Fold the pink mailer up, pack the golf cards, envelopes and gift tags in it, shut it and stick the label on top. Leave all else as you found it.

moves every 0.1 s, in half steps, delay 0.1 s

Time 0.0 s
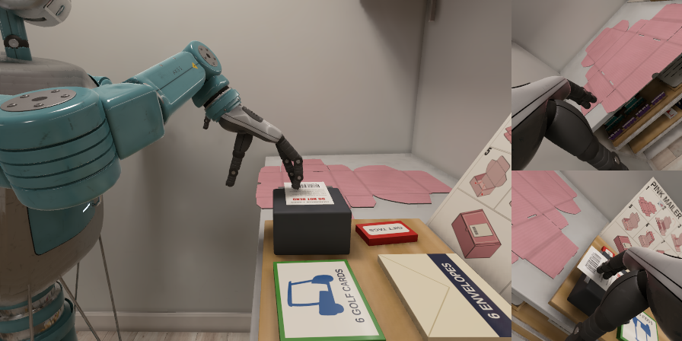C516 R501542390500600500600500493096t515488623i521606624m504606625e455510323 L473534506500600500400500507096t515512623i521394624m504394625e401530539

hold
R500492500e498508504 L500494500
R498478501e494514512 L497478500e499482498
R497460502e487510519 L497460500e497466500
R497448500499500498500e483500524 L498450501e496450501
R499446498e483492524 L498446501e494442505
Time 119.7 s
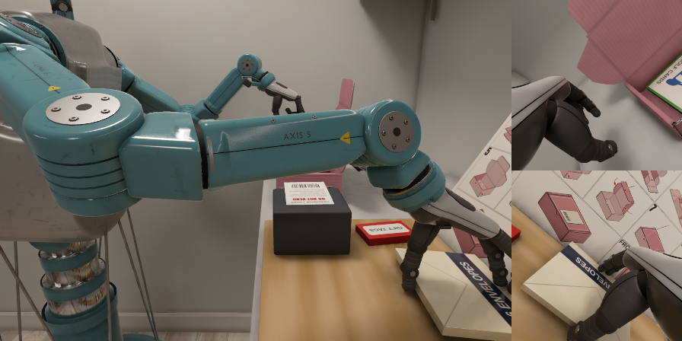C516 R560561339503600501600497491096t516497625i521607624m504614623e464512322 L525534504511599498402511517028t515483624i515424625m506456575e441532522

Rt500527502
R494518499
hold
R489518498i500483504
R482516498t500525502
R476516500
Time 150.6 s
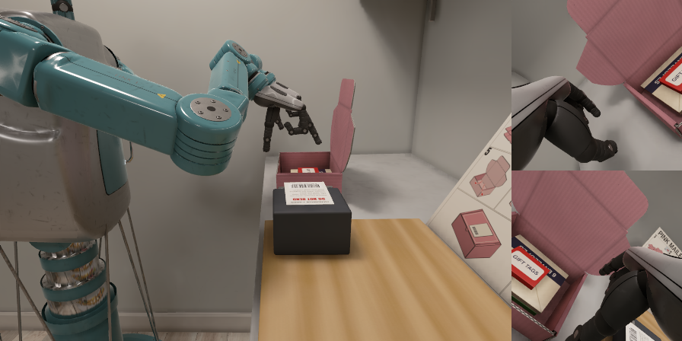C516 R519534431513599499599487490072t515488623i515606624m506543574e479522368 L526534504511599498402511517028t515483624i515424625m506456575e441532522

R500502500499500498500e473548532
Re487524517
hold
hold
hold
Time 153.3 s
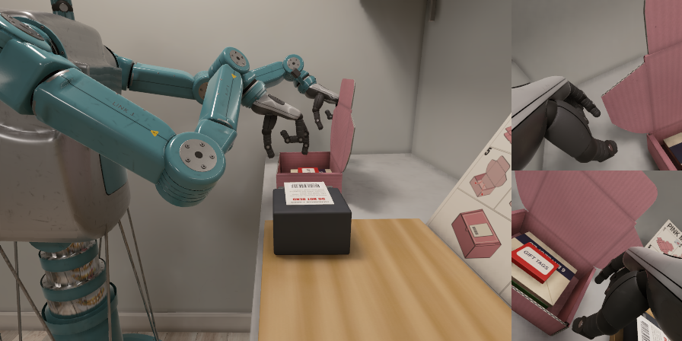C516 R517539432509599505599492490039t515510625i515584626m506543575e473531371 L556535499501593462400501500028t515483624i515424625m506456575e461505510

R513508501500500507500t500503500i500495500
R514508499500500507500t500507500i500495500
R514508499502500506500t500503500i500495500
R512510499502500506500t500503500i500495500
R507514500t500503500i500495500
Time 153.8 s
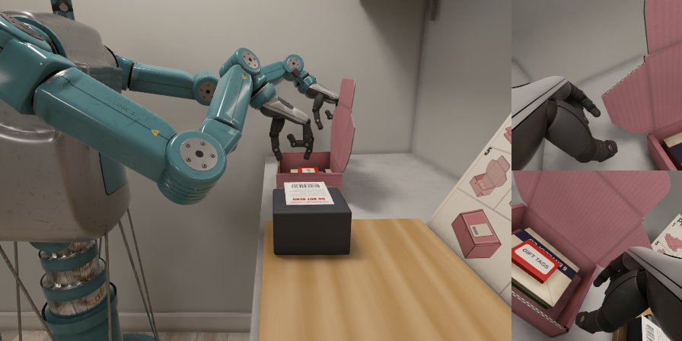C516 R521542431502600505600499490028t515517625i515576626m506543575e473531372 L556535500501593462400501500028t515483624i515424625m506456575e461505510

R506518501500500503500t500504500i500496500
R503522500t500502500i500497500
R500526500t501512498i501487498m500500498
R499530498t500502500i500498500m500501500
R500526500i500503500
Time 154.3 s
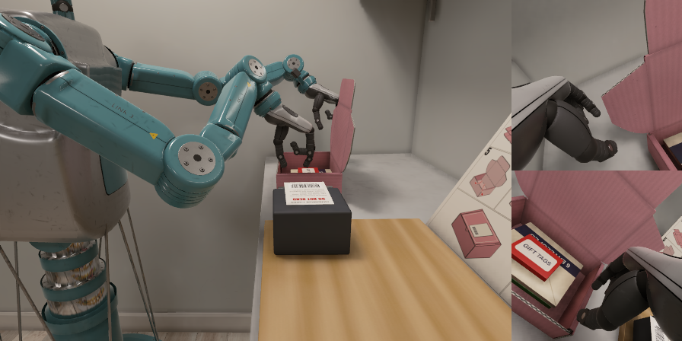C516 R521547432500600505600500490015t516525624i516566625m507543574e472533371 L556535500501593462400501500028t515483624i515424625m506456575e461505510

Rm500500501
Rt500497500i499505500
Rt500496500
Ri499504501
Rt500495501i499504501
R499514498
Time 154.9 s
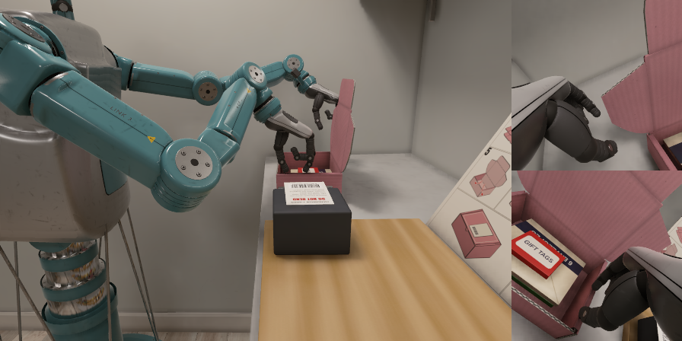C516 R521549432501600505600500490019t515523624i515570625m507544574e471533371 L556535500501593462400501500028t515483624i515424625m506456575e461505510

R502518499t500496501i499505501
R500520497
R499522498
hold
R499522498
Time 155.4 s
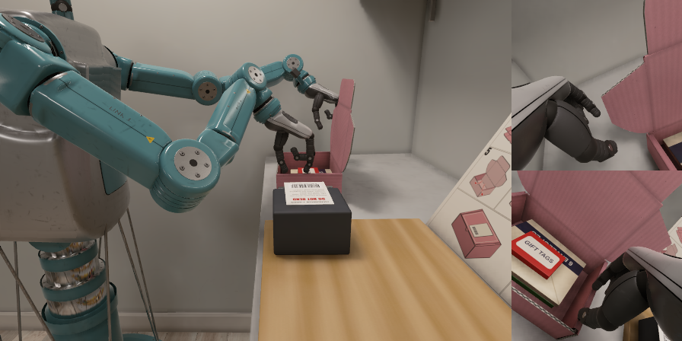C516 R521549432501600506600499490020t515522624i515571625m507543574e471534371 L555535500502593462400502500028t515483624i515424625m506456575e461505510

Ri500505500
R500524497
hold
hold
Rt500502500i500499500
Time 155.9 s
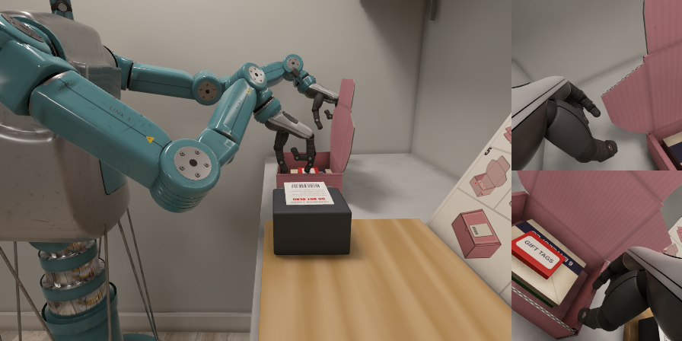C516 R521549432501600506600500490022t515522624i515573625m507543574e471534371 L555535500501593462400502500028t515483624i515424625m506456575e461505510

Rt501508499i501492499m500500497
Rt501515497i501486497
Rt502516497i502484497m500500497 L500502490
Rt500498501i499506502m500500502 L496506471
R505522496 L492508459
Rt500496501 L492508469
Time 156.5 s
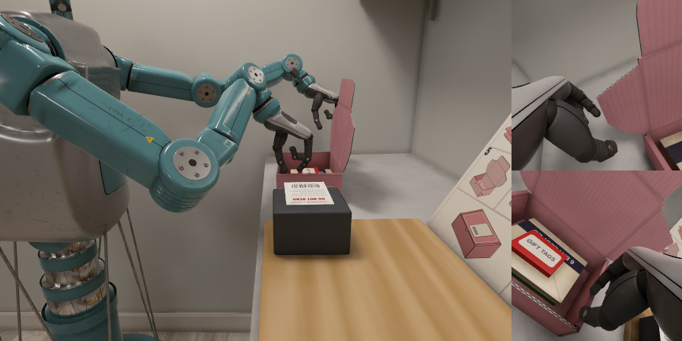C516 R521549432500600506600501490015t515524624i516564624m507543573e471534371 L554536496502593462400502500028t515483624i515424625m506456575e460510508

Rt500497501i499509501 L495504486
Rt501497501i499509501
Rt501497501i499510501
hold
Rt501496501i499508500 L503504498
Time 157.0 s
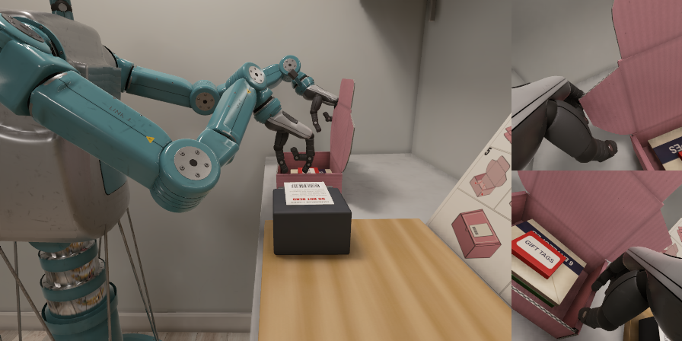C516 R521549432501600506600500490019t515522624i515570625m507544574e471534371 L553536493502593462400502500028t515483624i515424625m506456575e459512508

L501506494
Ri500506500 L488506494500502497500
L471504501499502491500
Ri500501501 L457506506499504486500t500497500i500502500m500500499e454572536
Ri500500501 L449508507499508481500t500492499i500507499m500500498e443570548
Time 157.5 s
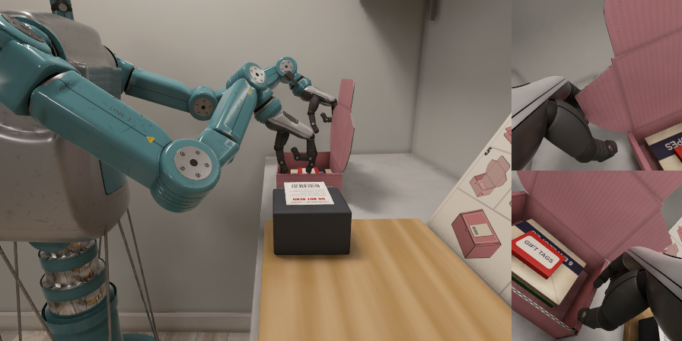C516 R521549432500600506600500490023t515522624i515576625m507544574e471534371 L549536492506592462400506501028t515483624i515424625m506456575e454522511

Ri500499501 L451510503499510478500t501486498i501514498m500500497e442562542
L457512499500512480500t502480495i503522495m500500497
Ri499499500 L466512490503514483500t502484496m500500497
Ri499499500 L472514485506516488500t499508503i499494502m500500503
Rt503498501i499498500 L478514479511524492500t498512504i498492503
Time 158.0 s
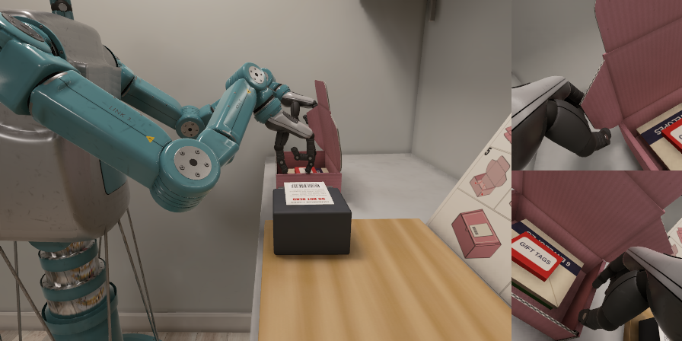C516 R522549432501600506600499491023t513521624i515575626m507544574e471533371 L538539492519591463404524511000t517462620i517440622m506456571e442535518

L483512473515536497500t498511503i498491502
Rt503498501i499497500 L491510467516536501500t500503500i500501500
Ri500497499 L499510464513526501500
Rt504499500i500497499 L501508470507516500500t500499500
R498524497498500501500i500497499 L503504483i500502500
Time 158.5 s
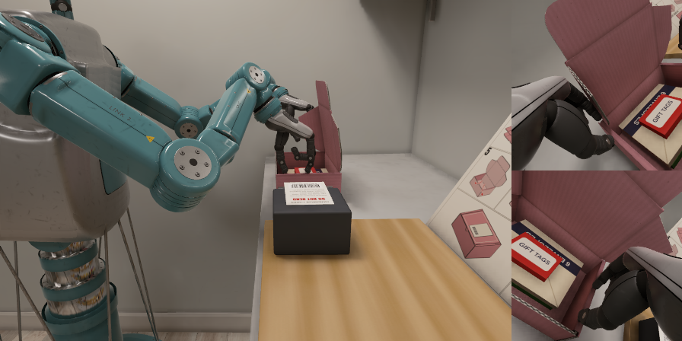C516 R522549432501600506600500490022t514521625i515573625m507544574e471533371 L534541486513594470410524537015t515474624i515432625m506456574e443533518

hold
hold
hold
L498514504
L494526509502500499500
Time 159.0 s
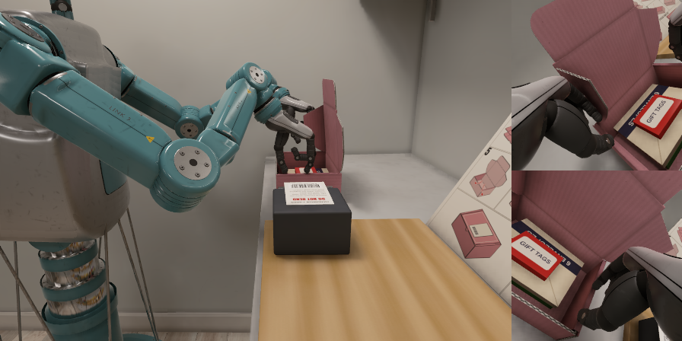C516 R522549432501600506600500491022t515521624i515572625m507544574e471533370 L534542485512595470411524539014t515474624i515433625m506456574e443533518

Rt503500501 L495532511502502499500
L499532508503506500500
L502534506501510502500i501499501
Ri500499501 L504534505500514500500
Ri500500501 L504522502500510500500
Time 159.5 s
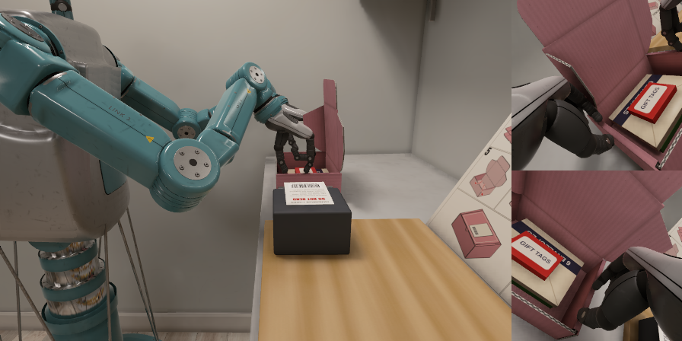C516 R521549432500600506600500491021t516521624i515571625m507544574e471533371 L532550487511595470414524544014t515474624i515433626m506456574e441535519

Rt502499501 L503514500501504502500
R499524498
R499526498
Rt501499500 Li499499500
L502516499
Ri500501499 L502520499
L503524500
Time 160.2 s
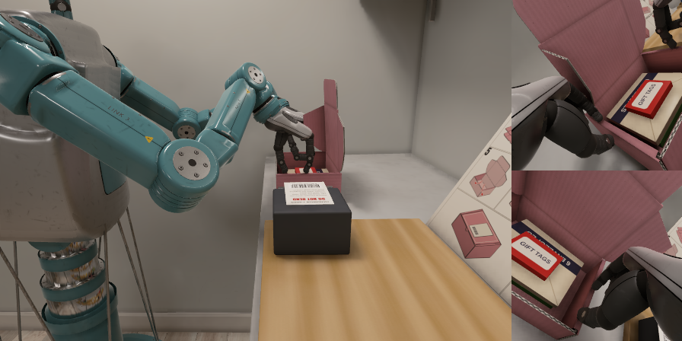C516 R521549432501600506600499491021t516522624i515572626m507544574e471534370 L533550487512594469415526547014t515474624i515433626m506456575e441535519

L503526500
hold
Rt500497501 L503528500i499499500
hold
Ri500499501 L502530499
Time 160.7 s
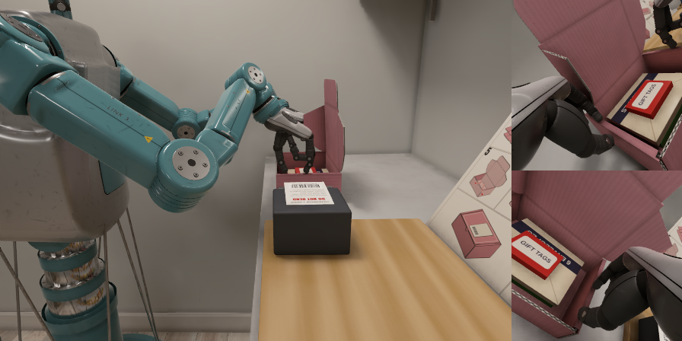C516 R521549432501600506600500491020t516523624i515573625m507544574e471534371 L533550487513594469416527547014t515474624i515433625m506456575e441535519

hold
Rt500496501
Li499498500
hold
hold
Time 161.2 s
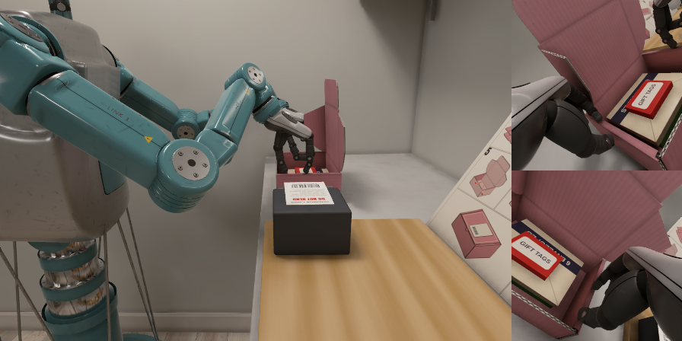C516 R521549432501600506600499490020t516522624i515572626m507544574e471534370 L533550487513594469416527547014t515474624i515433624m506456575e441535519

L501528502
R506494501498498501500 Li499499501
R503472500498492504500t499496501 L503530500
R495456504500492493500t499501500i500499500 L501530502i499498502
R480458507506494474500t500503499
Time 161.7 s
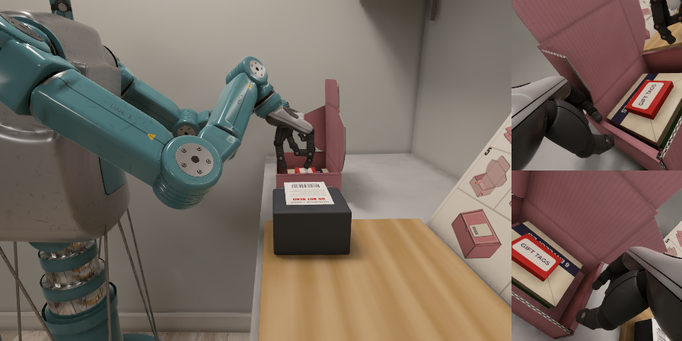C516 R521544432502600505600498494023t515519625i515572626m507544574e472532371 L533550487513594469416527547014t515474624i515434625m506456575e441535519

R471462514514496458500t500505499i500496499
R464462519520496453500t501508499i501492499m500500499
R476448525520494463500t500501500i500497500m499500500
R504422529519494486500t499500500i500502500e519478516 Li498496501
R536394536519494506500t499498500m500500501e545440539
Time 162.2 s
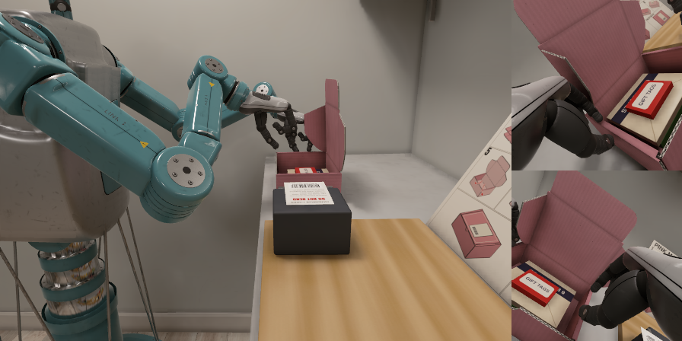C516 R516526438531592523595469495016t515525624i516568625m506543574e471534368 L533550487513594469416527547014t515474624i515434625m506456575e441535519

R556374541518496514500e569392537
R566370541516496516500e571362520
R572386535515496514500e555366507 Li499495501
R572416525513498511500e532398504
R570450519510498503500e516430498
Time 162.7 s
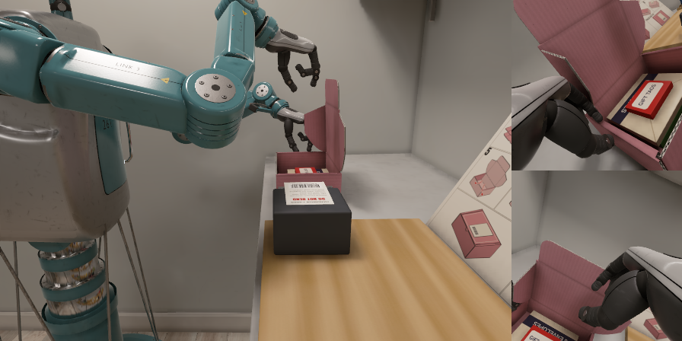C516 R531498447520591535598480495018t515524624i516570625m506543574e485504374 L533550487513594469416527547014t515474624i515434625m506456575e441535519

R569474514508498497500e507458500
R571488506505500494500 Li498495501
R560498504503500493500
R534502503
hold
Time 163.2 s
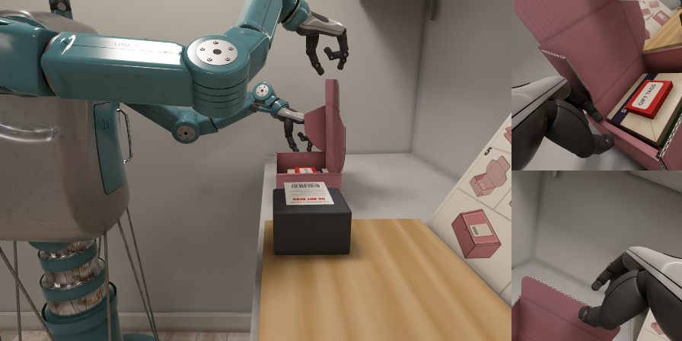C516 R545493449523589539597477495018t515524624i516570625m506543574e486497375 L533550487513594469416527547014t515474624i515433625m506456575e441535519

R507506500500500500500 Li498494501
hold
hold
hold
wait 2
R508506501
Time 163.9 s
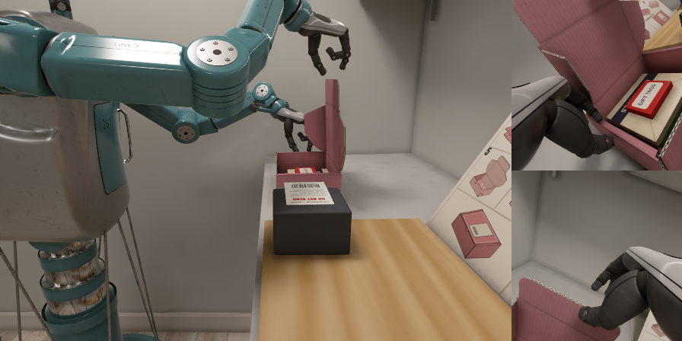C516 R545494449523589539597477495018t515524624i516570625m506543574e486497375 L533550487513594469416527547014t515474624i515433625m506456575e441535519

hold
R507506503
Li498493500
hold
hold
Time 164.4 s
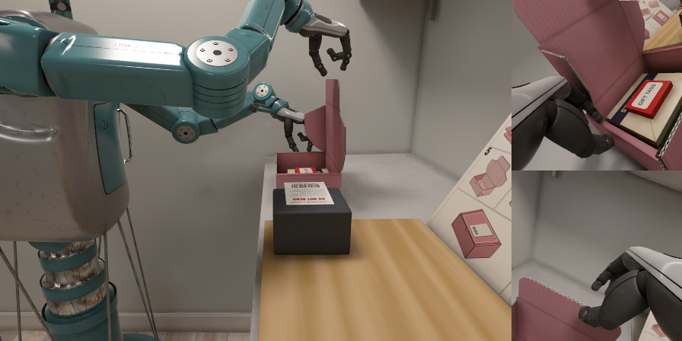C516 R546494449523589539597477495018t515524624i516570625m506543574e486497375 L533550487513594469416527547014t515474624i515432624m506456575e441535519

R506526501502500499500t500501500
R506546501502500496500t501504500i500497500 Li498494502
R506550498501500494500t501512498i501489498m500500497
R504536499501500494500t500503500i499497500m499500500
R506522501499500496500t500503499i500497499m499500500 Li498494502
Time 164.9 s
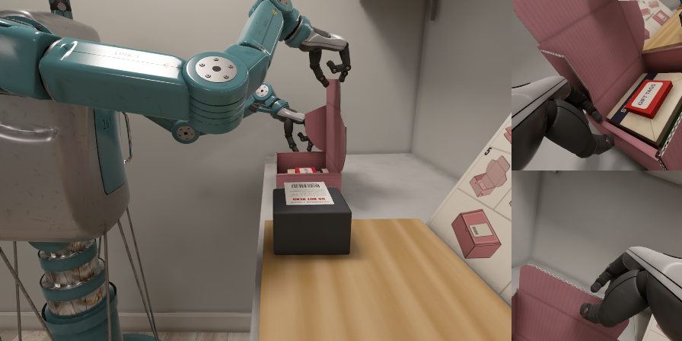C516 R546502449527588540596473495007t516532623i516563624m506543573e485504372 L533550487513594469416527547014t515474624i515433625m506456575e441535519

R506510501t501508498i501492498m500500498
R506504501500500497500t500501501i500498501m500500501
R504504499499500496500t499499502
Rt499499502i499500502m500500502
R504502502500500497500t500503500i500496500
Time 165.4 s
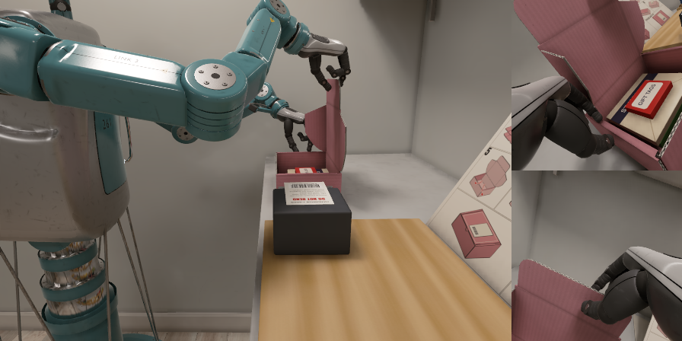C516 R546503449530587539595470495004t515533625i516561626m506543574e485505372 L533550487513594469416527547014t515474624i515433625m506456575e441535519

R504502502500500497500t500506500i501494500
R504504502499500496500t500507498i501493498m500500499
R504504502498500494500t500501500i500498500m500501500
R503506500500500493500t500503500
R500506500500500483500t500504499i501495499
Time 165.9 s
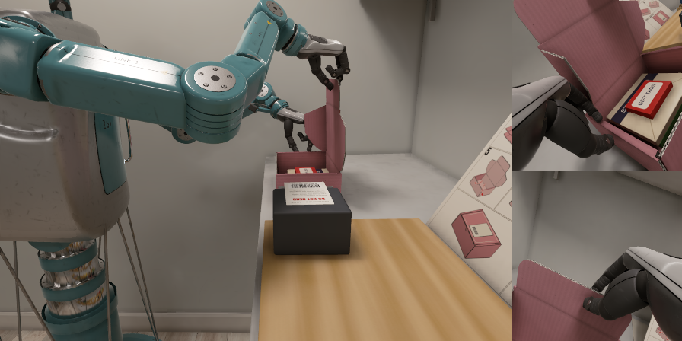C516 R546503449535585539593464495000t515539624i516556626m506544574e485506371 L533550487513594469416527547014t515474624i515433625m506456575e441535519

R497508502497500472500t501515495i503484494m500500497
R492508503498500460500t503523490i505475488e491528474
R487510502498500450500t502523490m500500497
R484512502498500442500i504476488m500500497
R484514502497500441500t502522490i505476488m500500497
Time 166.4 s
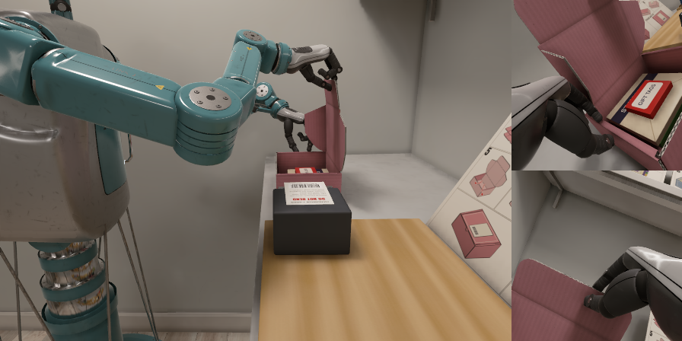C516 R543504449564567537573432496000t516541624i516554625m506544570e481515365 L533550487513594469416527547014t515474624i515433625m506456575e441535519

R480518502496500444500m500500497
R475522503497500445500m500500497e476544483
R472528503498500442500e472542485
R472536503498500440500m500500497e471542491
R481546501496502434500e476538500
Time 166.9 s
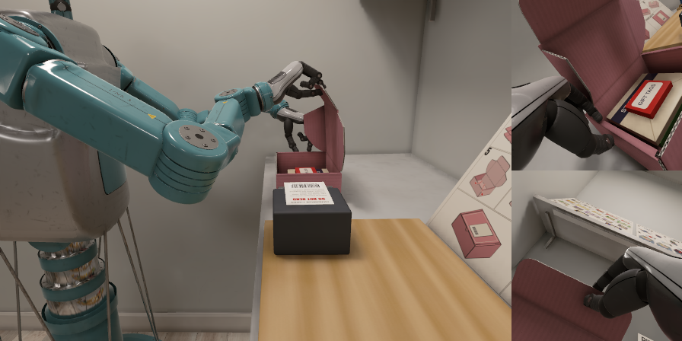C516 R536507449589527536529404498000t516542623i516555625m506544566e474527360 L533550487513594469416527547014t515474624i515433626m506456575e440535519

R494554502495502432500t501521490m500500497e484530512
R504554502497500455500
R508552501
R517546500500500510500
R524540500501500522500 L503532500
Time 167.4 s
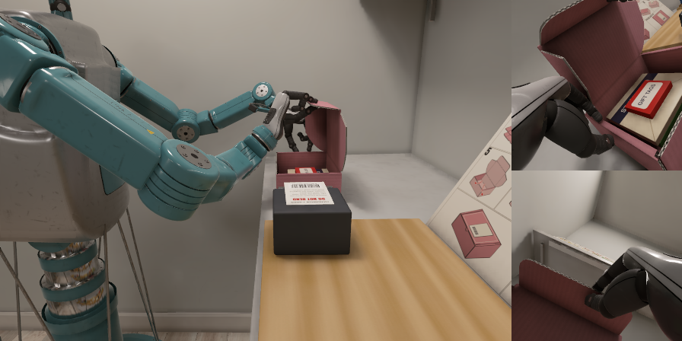C516 R534517450593499536499400499000t515543623i516554625m506544563e471533363 L533550487513594469416527547014t515474624i515433626m506456575e441535519

R522528499500500517500 Li499494501
hold
R510512500499502506500
hold
R510510500
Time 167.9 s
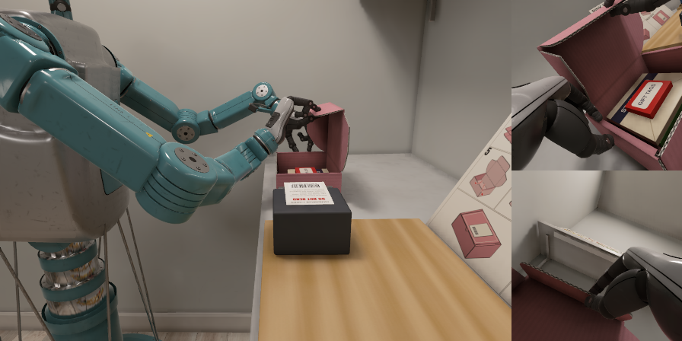C516 R536520450593505537506400499000t514541623i516553625m506544563e471533363 L533550487513594469416527547014t515474624i515432626m506456575e441535519

Rt502512496i502488495
Rt500501500i500500501
R507508500498502504500t500499500i500501500
R506508501t500499499i500501499
R503506500499502506500t500501500i500497499
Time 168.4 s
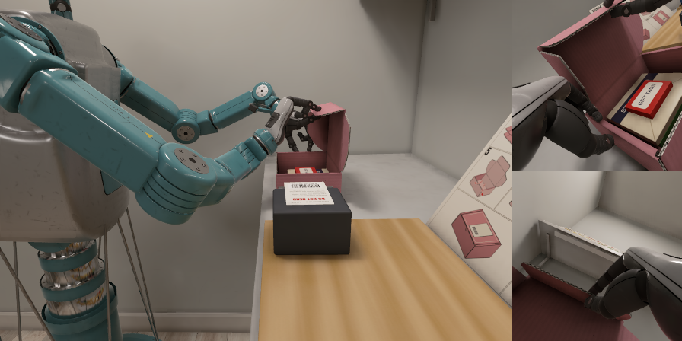C516 R535520450593506536507400500000t514540623i516558626m506544563e470534362 L533550487513594469416527547014t515474624i515433626m506456575e441535519

R498504501t501500500i500497499 Li498494500
R497504500499500506500t500494500i500502499m500500501
R496504501500500507500t500488500i499508498m500500504
R496504501500502507500t500494501i500503499
R493502500500502507500t501492501i500506499m500500503 Li498495502
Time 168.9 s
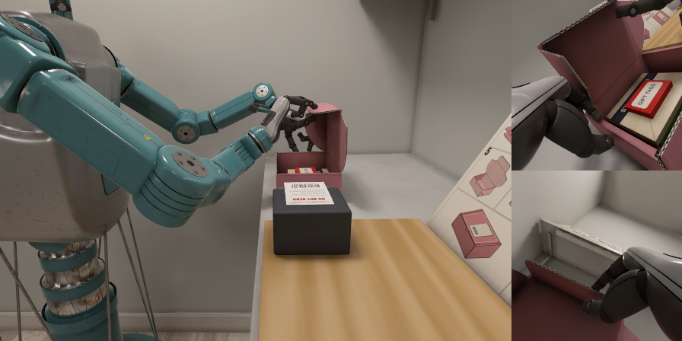C516 R532520450593511536512401499009t514532624i515566625m506544566e470534361 L533550487513594469416527547015t515474624i515432624m506456575e441535519

R486490498502502516500i500504499m500498505
R475472493501504529500t501495500e499496488
R468456486502504543500t500497500i500501500m500499504e503490488
R466448477503504555500e511484495
R468466466500502559500t500497500i500501501m500500502e511486492
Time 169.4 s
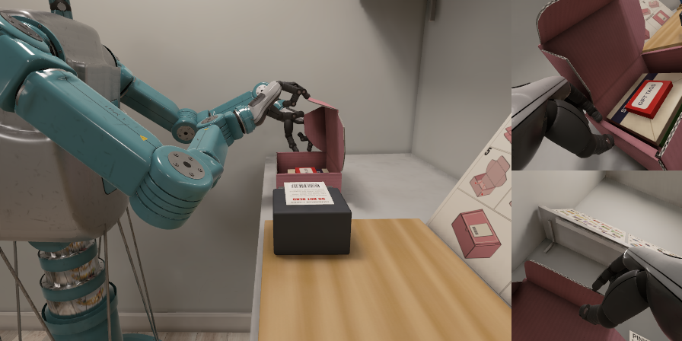C516 R525512447586537534540409497016t515526624i515571625m506542572e470533359 L533550487513594469416527547014t515474624i515433625m506456575e441535519

R474498454501498556500i500500501m500501502e504490475
R477526440504496554500t500495500i500502500e490494453
R473544425509496553500i500502500e478496432
R471548422507496551500t500494500i500504500m500501501
R473546428506496550500t500495500i500504500
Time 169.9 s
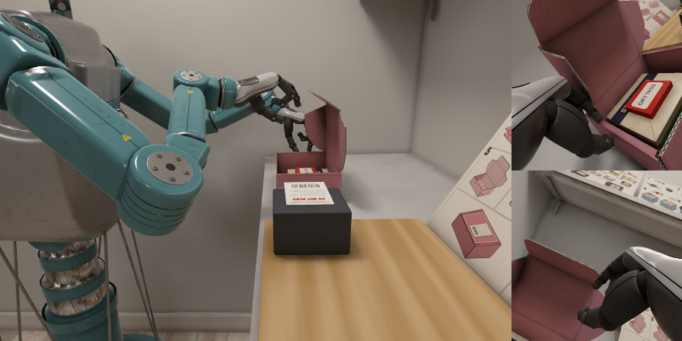C516 R515519430558571539579439496023t515520624i515574625m506543574e467531345 L533550487513594469416527547014t515474624i515433625m506456575e441535519

R484538440505498548500t500495500i500505500
R501530450503500545500t500496500i500504500
R517526458503504542500t500496500i500504500
R530522463502506540500t500496500i500504500
R542522470502506538500t500496500i500504500e512476489
